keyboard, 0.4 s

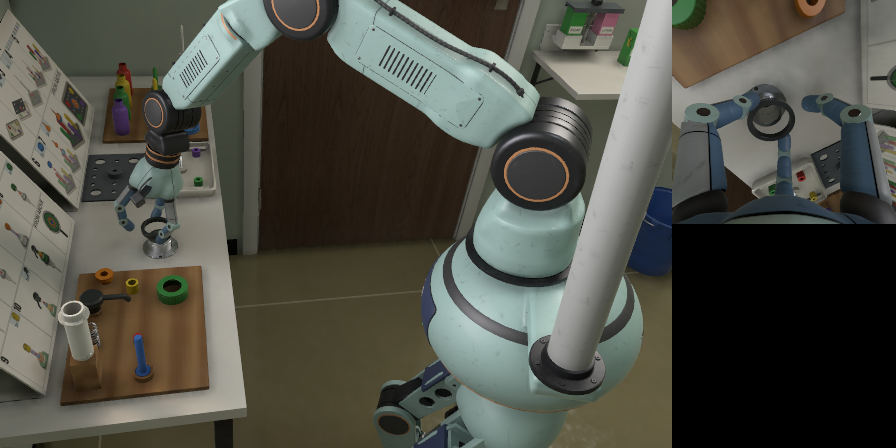R -284 775 915, -23 97 -7, -75 -13 64, 57, tips 0 -39 146, 27 16 145, -34 20 147. Base. Camera 835, 6 63 78, 100 -10 0

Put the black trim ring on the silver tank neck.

> d3 f10 s1 x15
